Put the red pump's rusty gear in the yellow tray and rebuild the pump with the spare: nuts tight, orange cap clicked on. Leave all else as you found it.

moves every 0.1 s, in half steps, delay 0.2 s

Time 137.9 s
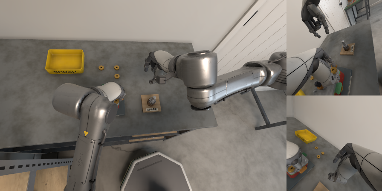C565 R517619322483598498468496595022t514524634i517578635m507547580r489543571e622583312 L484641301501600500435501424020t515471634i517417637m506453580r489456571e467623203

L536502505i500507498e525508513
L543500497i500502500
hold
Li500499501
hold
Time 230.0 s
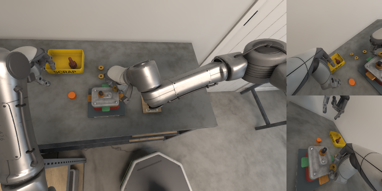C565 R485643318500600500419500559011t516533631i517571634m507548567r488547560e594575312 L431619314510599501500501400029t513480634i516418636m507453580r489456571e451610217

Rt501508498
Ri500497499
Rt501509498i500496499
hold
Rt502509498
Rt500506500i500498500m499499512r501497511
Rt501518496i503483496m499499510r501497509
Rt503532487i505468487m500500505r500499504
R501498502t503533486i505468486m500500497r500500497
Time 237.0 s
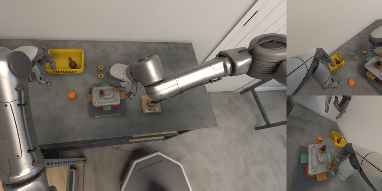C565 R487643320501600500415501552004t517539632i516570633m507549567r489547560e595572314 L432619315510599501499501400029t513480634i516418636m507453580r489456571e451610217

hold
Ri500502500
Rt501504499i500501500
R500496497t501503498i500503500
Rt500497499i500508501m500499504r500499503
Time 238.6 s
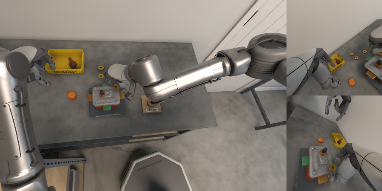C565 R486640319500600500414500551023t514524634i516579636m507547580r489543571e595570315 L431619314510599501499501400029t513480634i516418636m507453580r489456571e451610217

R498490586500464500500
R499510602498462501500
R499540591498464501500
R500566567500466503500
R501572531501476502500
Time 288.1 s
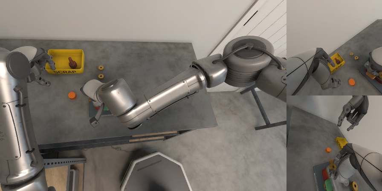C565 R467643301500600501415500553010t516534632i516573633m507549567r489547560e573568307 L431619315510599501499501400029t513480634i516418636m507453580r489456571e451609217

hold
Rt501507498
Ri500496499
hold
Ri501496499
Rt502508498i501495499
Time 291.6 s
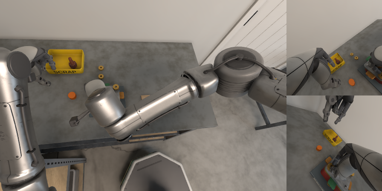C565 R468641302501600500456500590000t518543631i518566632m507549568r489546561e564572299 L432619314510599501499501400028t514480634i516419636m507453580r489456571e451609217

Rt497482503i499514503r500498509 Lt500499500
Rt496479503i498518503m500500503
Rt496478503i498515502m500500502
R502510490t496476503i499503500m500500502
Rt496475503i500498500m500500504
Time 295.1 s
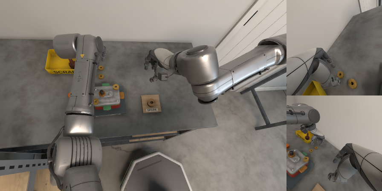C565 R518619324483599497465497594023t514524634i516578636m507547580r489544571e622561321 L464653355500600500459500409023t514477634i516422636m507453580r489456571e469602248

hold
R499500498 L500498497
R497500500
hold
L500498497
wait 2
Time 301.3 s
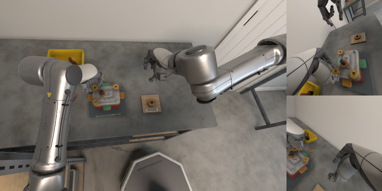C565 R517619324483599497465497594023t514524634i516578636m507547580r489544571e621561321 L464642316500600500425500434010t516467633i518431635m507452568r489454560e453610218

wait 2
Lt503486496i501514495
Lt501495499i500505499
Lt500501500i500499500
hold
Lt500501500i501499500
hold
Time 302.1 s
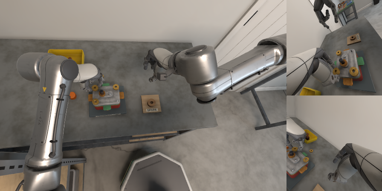C565 R517619324483599497465497594023t514524634i516578636m507547580r489544571e621561321 L464642316500600500421500439013t515469634i518429636m507452568r489454560e453609219

Lt500502500i501498500
Li500498500
hold
Lt500501500i499499500m500501505r500502504
L497498500500498500500t500501500i499500500m500501506r500501506
L481496506500486500500i499500500m500500506r500501506e507502508
L470494508500472500500t500501501i499500500m500500507r500501506
L485496486500466500500r500501505
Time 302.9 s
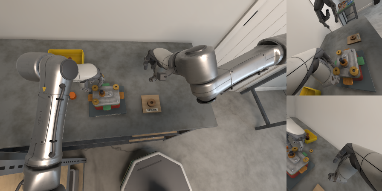C565 R517619324483599497465497594023t514524634i516578636m507547580r489544571e621561321 L462641317500600500423500436016t515471634i517426636m507453573r489455565e453610219

L510496460500468500500t500501500m500501504r500501504
L532498451500480500500m499500502
L545500461
L551500498i502513498
L547498539i501511498m500500501
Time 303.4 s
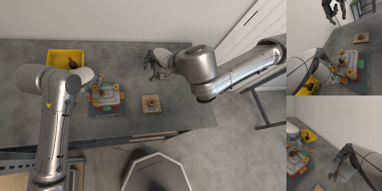C565 R517619324483599497465497594023t514524634i516578636m507547580r489544571e622561321 L465641311500600500438500421020t515472634i516420636m507453579r489456571e457616210

L516500552i500503499
L481500543i500499500
L462498536
L457496532t502490500
L455496497t502488499
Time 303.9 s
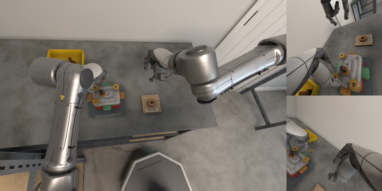C565 R517619324483599497465497594023t514524634i516578636m507547580r489544571e621561321 L466641319500600499439499421025t513482635i517427635m507453580r489456571e458613219

L456496459e482502468
L487498445t500499500
L523496453t500502500
L541498462
L551500467
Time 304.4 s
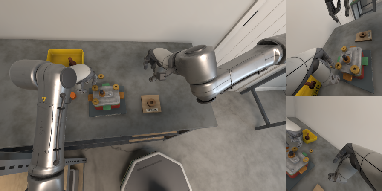C565 R517619324483599497465497594023t514524634i516578636m507547580r489544571e622561321 L460641314500600501438500421019t515471634i515419636m507453580r489456571e455614213

L550500499i502513499
L548498537i501511499
L518500551i500503500
L481500543i499499500
L459498535
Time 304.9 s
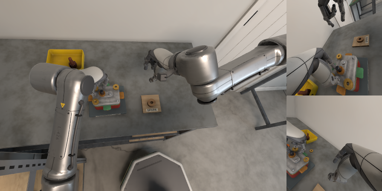C565 R517619324483599497465497594023t514524634i516578636m507547580r489544571e621561321 L470641315500600500438500421015t515472634i517429635m507453580r489456571e459616213

L455498534t502490499
L455498500t502488499
L456496459
L487496442t500499500
L522496452t500502500e511518467
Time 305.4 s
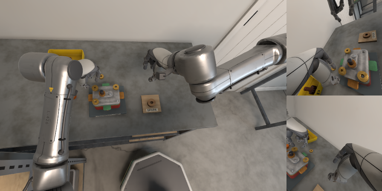C565 R517619325483599497465497594023t514524634i516578636m507547580r489544571e621561321 L459642319500600499438500421014t515470634i516427635m507453580r489456571e454612217

L542498463
L552502468i502509499
L552500499i503514499
L547498536i502511499
L515498551i500502500
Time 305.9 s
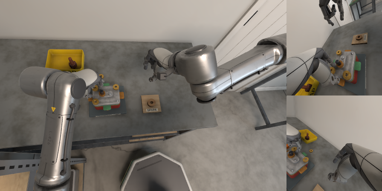C565 R517619324483599497465497594023t514524634i516578636m507547580r489544571e622561321 L467642311500600500438500421017t515472634i517426635m507453580r489456571e458616211

L481500543i499498500
L461498537
L455498534t501490499
L455498500t502488499
L458496457
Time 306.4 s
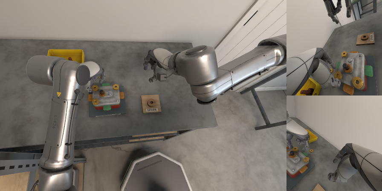C565 R517619324483599497465497594023t514524634i516578636m507547580r489544571e621561321 L464642321501600499438500421020t514476634i516427635m507453580r489456571e457612220

L487496442t500499500e493514456
L522496452t500502500
L542498463
L550500469i502509499
L551500501i503514499
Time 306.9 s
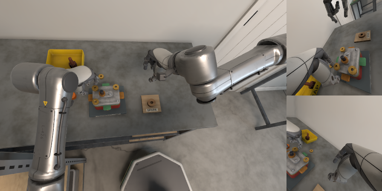C565 R517619324483599497465497594023t514524634i516578636m507547580r489544571e622561321 L462641313500600500438501421022t515472634i514415636m507453580r489456571e456615211

L547498536i502511498
L516500549i500503500
L481500543i499499500
L461498537i499497501
L455496534t501491499
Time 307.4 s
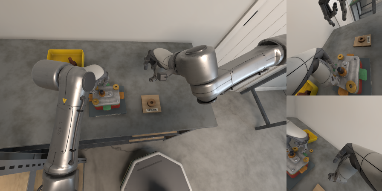C565 R517619324483599497465497594023t514524634i516578636m507547580r489544571e621561321 L468642318500600499438499421024t513481635i517428635m507453580r489456571e458615217

L455498500t502488499
L458498457
L487496442t500499500e496512456
L522494452
L544498465
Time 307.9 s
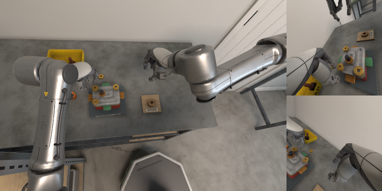C565 R517619325483599497465497594023t514524634i516578636m507547580r489544571e622561321 L458642316500600500438500421015t515470634i516426636m507453580r489456571e454613214

L547502469t500501500i502509498
L526500499t500501500i503514498
L502500533i501512498
L493500538i501507499
Li500505499
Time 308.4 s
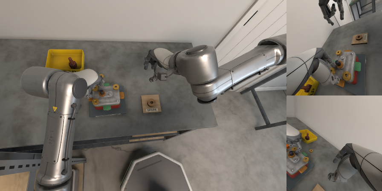C565 R517619324483599497465497594023t514524634i516578636m507547580r489544571e622561321 L465642314500600500438500422016t515472634i517427635m507453580r489456571e457615213

Li500503500
Li499501500
Li499500500
Li499500500
L497498500i499500500
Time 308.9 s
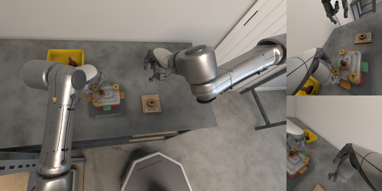C565 R517619324483599497465497594023t514524634i516578636m507547580r489544571e621561321 L464642316500600500438500421015t515472634i516429635m507453580r489456571e457614215

L478496506i500499500
L466494506
L480496486
L510498462i500499500
L534498454i500499500
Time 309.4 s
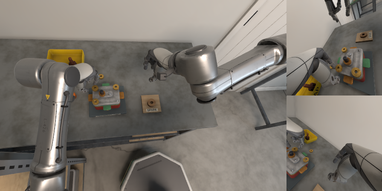C565 R517619324483599497465497594023t514524634i516578636m507547580r489544571e621561321 L460642316500600500438500421016t515472634i516428635m507453580r489456571e455613215

L548498461
L547500491i502514499
L539498527i501511499e523504538
L516500549i500502500
L491500553i500499500
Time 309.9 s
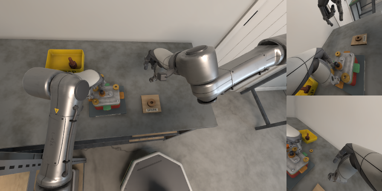C565 R517618324483599497465496594023t514524634i516578636m507547580r489544571e622561321 L468642311500600500438500421016t515472634i516427635m507453580r489456571e457616210

L470498545
L461496534t502491499i500498500
L460498503t502488499
L465498466
L488496444t500499500
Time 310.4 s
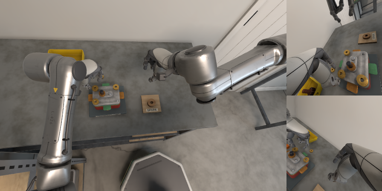C565 R517619325483599497465497594023t514524634i516578636m507547580r489544571e621561321 L462642322500600499438500422017t515473634i517426635m507453580r489456571e456612220

L514494443t500501500
L533498453t500502500
L545502466i502509499
L546500495i502515499
L538498528i501511499e523502538
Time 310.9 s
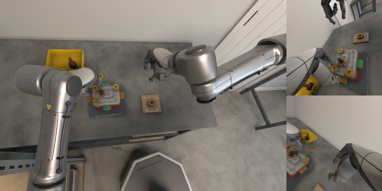C565 R517619325483599497465497594023t514524634i516578636m507547580r489544571e622561321 L465642311500600500438500421020t515472634i516420636m507453580r489456571e456616209

L516498549i500502500
L491500553i499499500
L471498543i499497500
L461498534t501491499
L460498503t502488499
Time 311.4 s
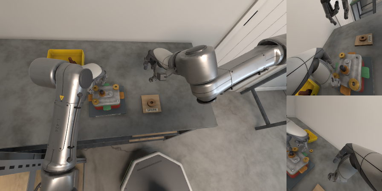C565 R517619324483599497465497594023t514524634i516578636m507547580r489544571e621561321 L466642320500600499438499421025t513482635i516427635m507453580r489456571e458613219

L465496469
L488496447t500499500
L514496443
L532498451t500502500
L545500463i502508499
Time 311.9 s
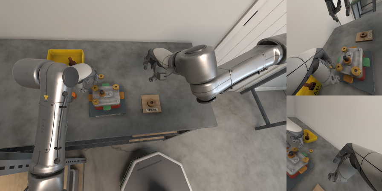C565 R517619324483599497465497594023t514524634i516578636m507547580r489544571e622561321 L460642314500600500438500421019t515471634i515419636m507453580r489456571e455613213

L546500495i503515499e522514507
L538500528i502512499
L516500549i500502500
L491498553i499498500
L471498543
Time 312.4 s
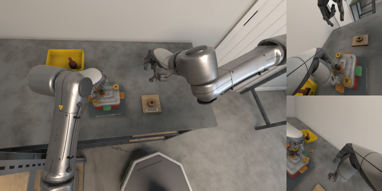C565 R517619324483599497465497594023t514524634i516578636m507547580r489544571e621561321 L469642315500600500438500421015t515472634i517429635m507453580r489456571e459616215

L461498534
L460498503t502488499
L465496469
L488496447t500499500
L514496443
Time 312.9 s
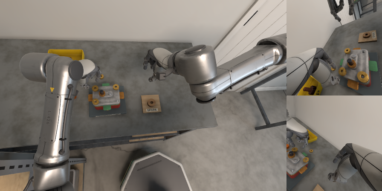C565 R517619325483599497465497594023t514524634i516578636m507547580r489544571e621562321 L460642320500600499438500421015t515471634i516427635m507453580r489456571e455612218

L533498453
L545500463i502508499
L546500495i503515499e525512507
L539500527i501511499
L516500549i500502500
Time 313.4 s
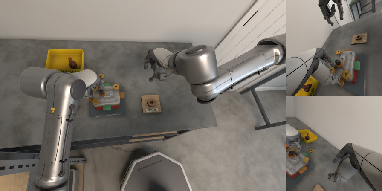C565 R517619324483599497465497594023t514524634i516578636m507547580r489544571e622561321 L467642311500600500438500421017t515472634i517425635m507453580r489456571e457616210

L491500553i499498500
L470498545
L461496534
L460496503t502488499
L467496468
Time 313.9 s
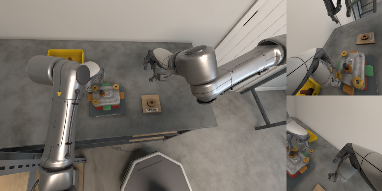C565 R517619324483599497465497594023t514524634i516578636m507547580r489544571e621561321 L464642321500600499438500421020t514476635i516427635m507453580r489456571e457612220

L487498445t500499500
L514496443
L533498453t500502500
L542500466i502509499
L523502502i503515499
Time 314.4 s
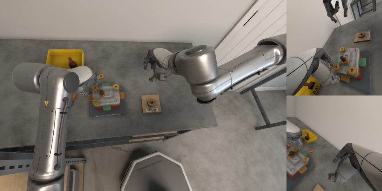C565 R517619324483599497465497594023t514524634i516578636m507547580r489544571e622561321 L462642312500600500438501421022t515472634i514414636m507453580r489456571e455615211

L500500537i502512498e508492546
L493500538i500505499
hold
L500498503i499501500
hold
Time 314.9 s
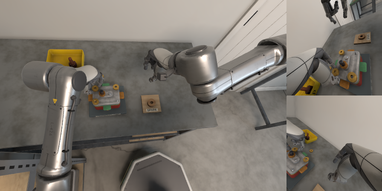C565 R517619325483599497465497594023t514524634i516578636m507547580r489544571e621561321 L464643316500600499438500422015t515472634i517429635m507453580r489456571e457614215

Li499500500
Li500498500
hold
hold
hold
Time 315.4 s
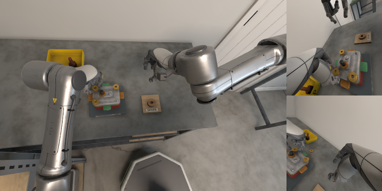C565 R517619324483599497465497594023t514524634i516578636m507547580r489544571e621561321 L464642316500600500438500421016t515472634i516428635m507453580r489456571e457614215

hold
L480496504
L463496506
L478496487
L511498464
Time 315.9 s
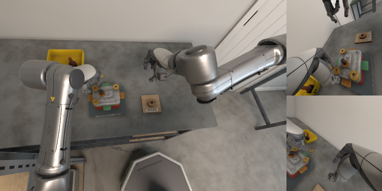C565 R517619324483599497465497594023t514524634i516578636m507547580r489544571e621561321 L460642317500600500438500421016t515472634i517427635m507453580r489456571e455613216

L533498455
L545500461
L547500491i502513499
L539498527i501511499
L516498549i500503500
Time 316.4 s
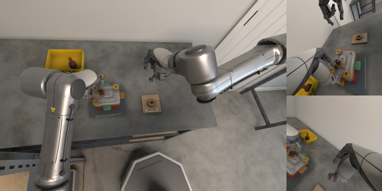C565 R517619324483599497465497594023t514524634i516578636m507547580r489544571e622561321 L466642310500600500438500421018t515472634i516423635m507453580r489456571e457616210

L489500555i500499500
L470498545
L461496534t501491499
L462498502t502487499
L465496466
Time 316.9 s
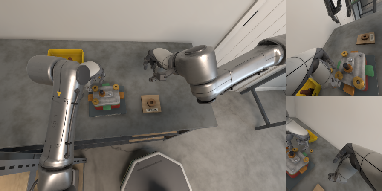C565 R517619324483599497465497594023t514524634i516578636m507547580r489544571e621561321 L464642322501600499438500421021t514477634i517427635m507453580r489456571e457612220

L490496445t500499500e496514459
L512496444
L533498453
L545500463t500501500
L547500493t500501500i503514499
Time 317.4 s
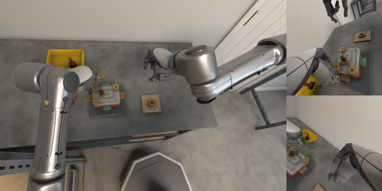C565 R517619324483599497465497594023t514524634i516578636m507547580r489544571e622561321 L462642313500600501438501421022t515472634i514415636m507453580r489456571e456615211

L539500527i501511499
L516500549i500503500
L491500553i499499500
L470498545
L459496535t501491499
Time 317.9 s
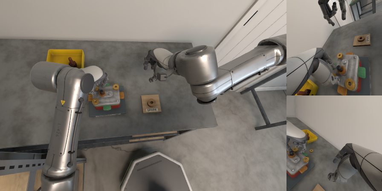C565 R517619324483599497465497594023t514524634i516578636m507547580r489544571e621561321 L468643317500600499438499421024t513480635i517428635m507453580r489456571e458615217

L459496504t502488499
L464496468t501493499i500499500
L490496445t500499500e494512457
L514496443t500501500e507520457
L533498453
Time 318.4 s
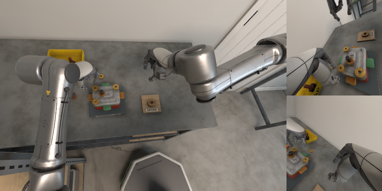C565 R517619325483599497465497594023t514524634i516578636m507547580r489544571e622561321 L459642317500600500438500421015t515471634i517427635m507453580r489456571e455613215

L546500465i502508499
L547500493t500501500i503515499
L539498527i501512498
L516500549i500503500
L491500553i499499500
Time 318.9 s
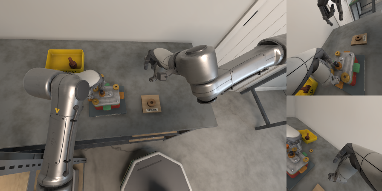C565 R517619324483599497465497594023t514524634i516578636m507547580r489544571e621561321 L469642313500600500438500421016t515472634i517428635m507453580r489456571e458616212

L470498545500498500500i499497501
L458496534503494500500t501491499
L457496500501484502500t502488499
L466496464501472502500t501493499
L494496441501464502500t500499500e525536441
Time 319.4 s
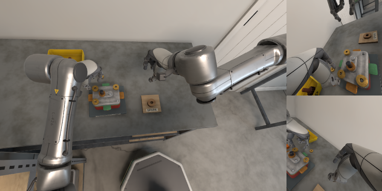C565 R517619325483599497465497594023t514524634i516578636m507547580r489544571e621561321 L461643321500600499442499418017t515473634i516426636m507453580r489456571e457613219

L525496444501462502500
L548498461500464500500t500502501
L557502480499466498500i502508499
L525502507498464501500t500501500i503514498
L491500532498466501500i502512498
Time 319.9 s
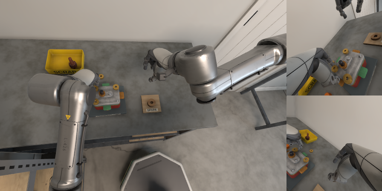C565 R517619324483599497465497594023t514524634i516578636m507547580r489544571e622561321 L466642312500600500471500404020t515472634i515419636m507453580r489456571e467622207

L482500529500478500500i501508498
L489500512i500506499
hold
Li499501500
Li499500500
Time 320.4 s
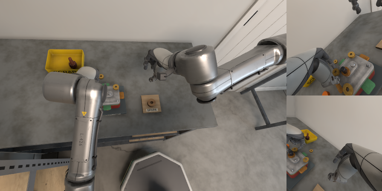C565 R517619324483599497465497594023t514524634i516578636m507547580r489544571e621561321 L464643316501600500487500401015t515472634i517430635m507453580r489456571e470623211

Li499500500
Li499499500
hold
Lt500498500i499499500
Lt501495500i500499500
L502498499i500498500
Lt501496500
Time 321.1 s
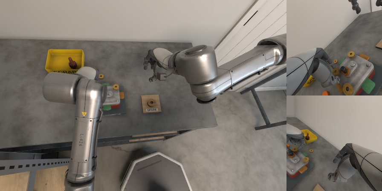C565 R517619324483599497465497594023t514524634i516578636m507547580r489544571e621561321 L464643316500600500487500401015t515472634i516428635m507453580r489456571e470623211

Lt500496499i500504500
Lt502476492i503523493m500500498r500500498
Lt506457479i508541480m500500496r500500497
Lt507451472i510545473r500500497
Lt507449470i510546471m500500497r500500497
